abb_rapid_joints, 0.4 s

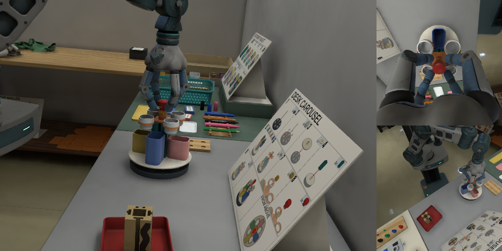R joints 34 -80 32 77 -1 72 -90, 510 231 191, -1 0 -100, -73 69 1, 42, tips 0 -30 157, 30 0 158, 0 30 158, -30 0 158. Torso joints 574. Camera 808 -699 470, -22 92 -33, 96 26 8
MoveAbsJ [34.4,-79.9,31.7,76.9,-1.3,71.6,-89.7], vmax, fine, tool0;
g_MoveTo 41.5;
Set_thumb [0.0,-30.4,157.3];
Set_index [29.7,0.0,157.8];
Set_middle [0.0,30.2,157.6];
Set_ring [-29.8,0.0,157.6];
Set_torso [573.8];

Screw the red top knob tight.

MoveAbsJ [33.8,-79.6,31.3,77.4,-0.4,71.5,-145.6], vmax, fine, tool0;
g_MoveTo 31.3;
Set_thumb [0.0,-25.4,157.3];
Set_index [23.7,0.0,157.8];
Set_middle [0.0,25.2,157.6];
Set_ring [-24.8,0.0,157.6];
